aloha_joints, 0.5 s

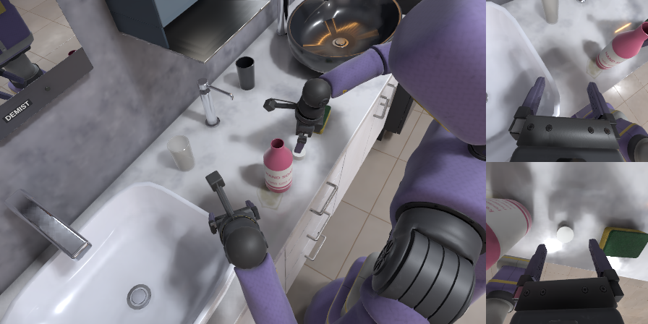R joints 77 52 -92 106 -115 72 -146, 383 -170 81, 21 0 -98, 41 -91 9, 68. L joints 14 38 -3 131 -125 79 -4, 371 144 177, 59 -46 -67, -61 -79 0, 68. Torso joints 376. Camera 110 369 798, 40 -44 -80, -82 -56 -10
[0.241, 0.671, -0.048, 2.289, -2.189, 1.383, -0.061, 1.00, 1.351, 0.904, -1.600, 1.854, -2.013, 1.257, -2.551, 1.00, 0.376]

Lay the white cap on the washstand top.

[0.238, 0.670, -0.050, 2.285, -2.192, 1.380, -0.064, 1.00, 1.414, 1.062, -1.530, 2.206, -2.215, 1.330, -2.360, 1.00, 0.376]
